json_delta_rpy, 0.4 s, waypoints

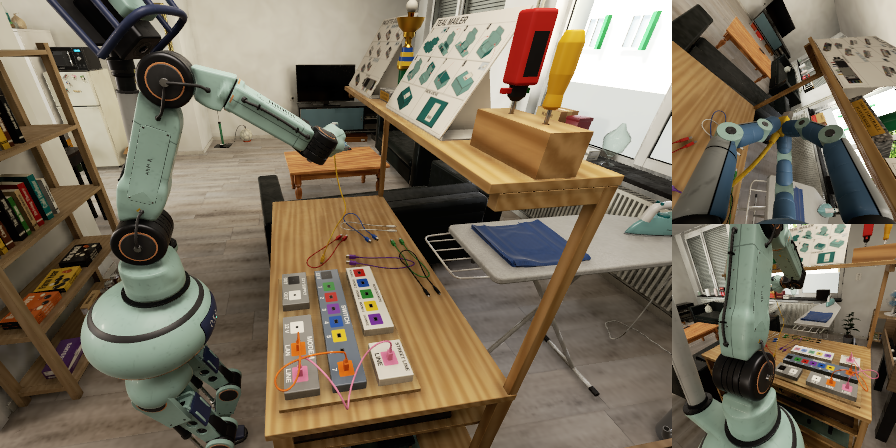R 520 283 1308, 33 93 -18, 85 -21 48, 5, tips 0 -13 145, 5 3 142, -11 7 145. Base. Camera 353 -734 1580, 14 85 -50, 99 -16 0

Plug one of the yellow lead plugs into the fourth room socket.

{"arm": {"position": {"x": 10.4, "y": -0.3, "z": 4.4}, "rotation": {"roll": 0.4, "pitch": -1.2, "yaw": -0.3}, "grip": 0.00, "thumb": {"thumb_x": -1.0, "thumb_y": 10.1, "thumb_z": -5.1}, "index": {"index_x": -1.5, "index_y": -0.5, "index_z": -0.7}, "middle": {"middle_x": 11.6, "middle_y": -12.5, "middle_z": -9.1}}, "base": {"forward": 0.0, "left": -0.2, "turn_left": 0.0}}
